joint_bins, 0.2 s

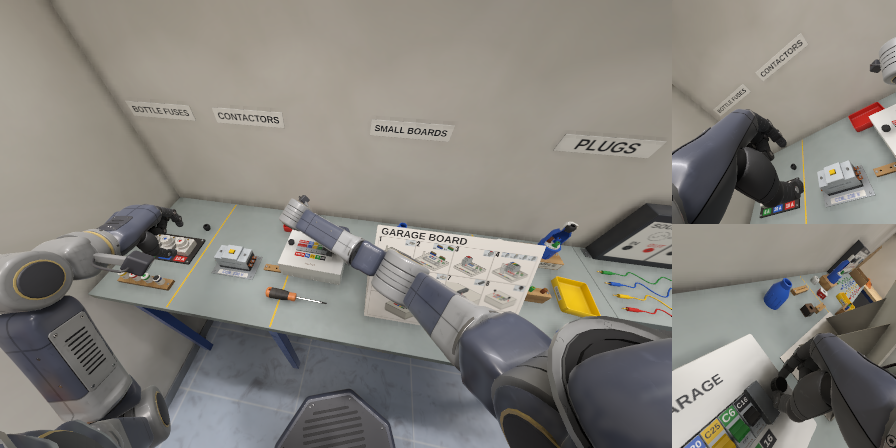R joints -12 56 -49 40 7 -109 123, 562 -89 96, -1 -4 -100, 5 -100 4, 7, tips 13 33 124, 16 64 124, 7 45 62, -10 43 56, -22 42 51. L joints 51 31 -24 127 39 -94 -7, 467 285 346, 38 -6 -92, -91 14 -39, 32, tips 15 -15 125, 15 -78 126, 7 -44 74, -10 -40 66, -22 -39 59. Torso joints 686. Base. Camera 112 -10 726, 66 -10 -74, -15 -99 0

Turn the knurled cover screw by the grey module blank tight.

130 126 127 132 127 126 127 0 125 118 131 127 136 130 128 128 128 128 128 128 128 128 128 128 128 128 128 128 128 128 83 128 128 128 128 128 128 128 128 128 128 128 128 128 128 128 128 128 128 128
